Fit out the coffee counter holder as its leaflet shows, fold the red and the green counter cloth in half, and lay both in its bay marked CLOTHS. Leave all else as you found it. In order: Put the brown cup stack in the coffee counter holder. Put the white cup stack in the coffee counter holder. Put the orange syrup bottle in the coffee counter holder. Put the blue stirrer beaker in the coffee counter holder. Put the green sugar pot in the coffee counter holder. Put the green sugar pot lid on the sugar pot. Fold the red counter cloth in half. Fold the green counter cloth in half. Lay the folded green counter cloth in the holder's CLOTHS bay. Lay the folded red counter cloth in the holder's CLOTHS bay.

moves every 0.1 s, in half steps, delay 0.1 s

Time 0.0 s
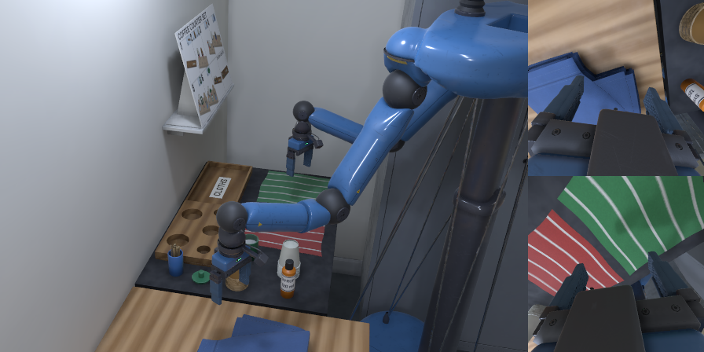C530 R544743693500600500565500576094e622701681 L490743524500600500565500576094e557700565

hold
B501501505
B505503518
B510506534
B515509549
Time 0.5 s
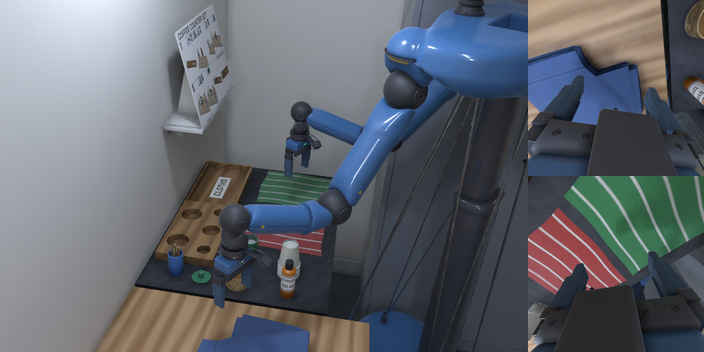C530 R541743690500600500562500579094e619701680 L492743519500600500562500579094e557700563

B518512559
B519513564
B518512564
B517511560
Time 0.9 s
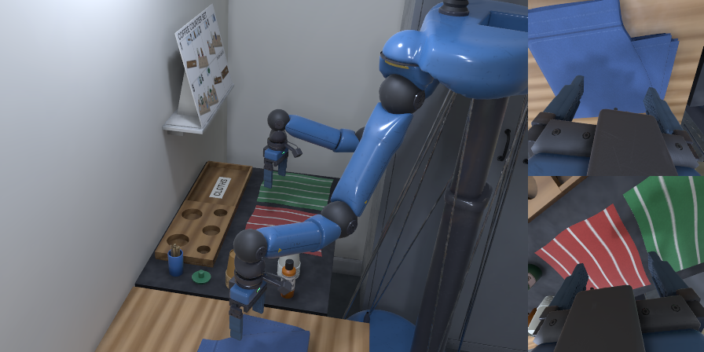C530 R519743669500600500546500589094e600701675 L503743492500600500546500589094e559700549

B514509551
L504496502 B510507537
B505504521
hold
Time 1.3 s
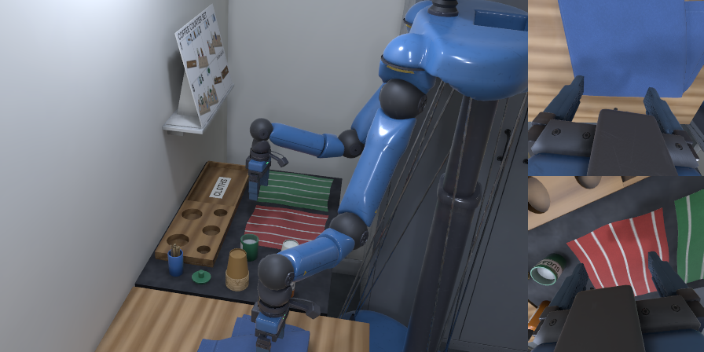C530 R507743651500600500534500594094e585701667 L516743473500600500533500594094e564700536

hold
hold
R502498502
hold
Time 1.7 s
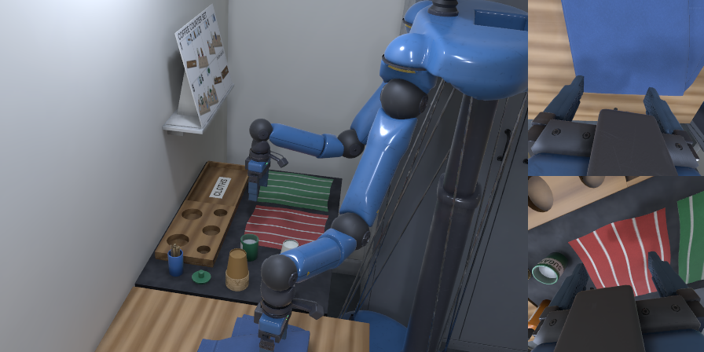C530 R507743651500600500533500594094e584701666 L517743473500600500533500594094e565700535

hold
hold
hold
hold
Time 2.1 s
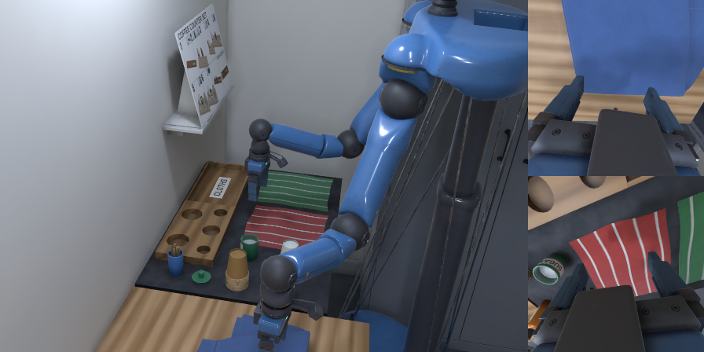C530 R507743651500600500533500594094e584701667 L516743473500600500533500594094e565700535

E499499
E485490
E462476
E444464
